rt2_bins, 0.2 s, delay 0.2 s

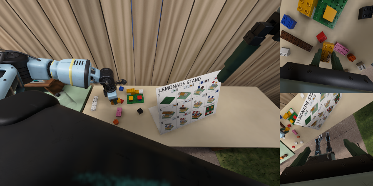R 337 -142 1252, 0 0 -100, 0 -100 0, 110. L 416 301 851, -1 0 -100, -79 -61 1, 31. Base. Head 20 52. Camera 147 26 1376, 58 21 -79, 34 -94 0

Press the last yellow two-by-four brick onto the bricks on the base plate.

0 128 128 128 128 128 128 0 158 109 132 128 129 120 254 128 128 128 128 128
